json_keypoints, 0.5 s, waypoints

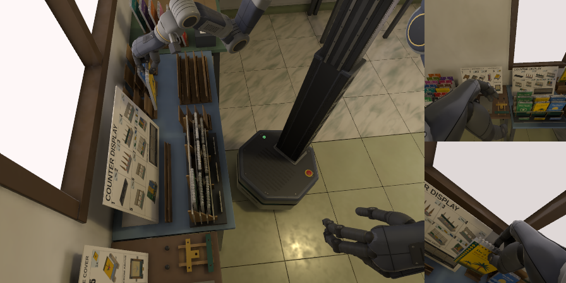R 504 -374 1137, 12 -9 -99, 78 -61 15, 0, tips 15 35 124, 16 55 126, 7 45 63, -10 43 56, -22 42 51. L 532 308 1286, -13 -55 -83, -93 34 -9, 57, tips 15 -11 124, 24 -82 125, 6 -83 125, -10 -40 66, -22 -39 60. Base. Camera 768 221 1750, -33 -36 -87, -72 69 -1
{"right": {"points": [489.5, -362.2, 1255.5, 496.4, -367.4, 1135.4, 512.0, -379.6, 1138.5], "thumb": [14.9, 35.4, 123.8], "index": [16.2, 54.5, 125.6], "middle": [6.6, 44.9, 62.7], "ring": [-10.1, 43.1, 55.9], "little": [-22.0, 42.1, 50.5]}, "left": {"points": [546.9, 373.9, 1385.2, 496.1, 321.2, 1282.7, 567.6, 294.8, 1289.4], "thumb": [14.9, -10.9, 124.0], "index": [23.6, -82.4, 125.3], "middle": [6.0, -82.6, 125.3], "ring": [-9.8, -40.2, 66.1], "little": [-21.5, -39.2, 59.9]}, "base": [0.0, 0.0, 0.000]}

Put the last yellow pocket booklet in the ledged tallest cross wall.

{"right": {"points": [533.3, -173.9, 1256.7, 540.3, -179.3, 1136.6, 555.8, -191.5, 1139.7], "thumb": [16.2, 47.4, 119.7], "index": [18.5, 42.0, 120.5], "middle": [6.6, 45.0, 63.3], "ring": [-10.2, 43.3, 55.8], "little": [-21.6, 42.1, 50.4]}, "left": {"points": [546.4, 374.0, 1385.2, 495.6, 321.3, 1282.7, 567.2, 294.8, 1289.4], "thumb": [14.9, -11.0, 124.0], "middle": [5.8, -82.8, 125.4], "little": [-21.5, -39.2, 59.7]}, "base": [0.0, 0.2, 0.000]}
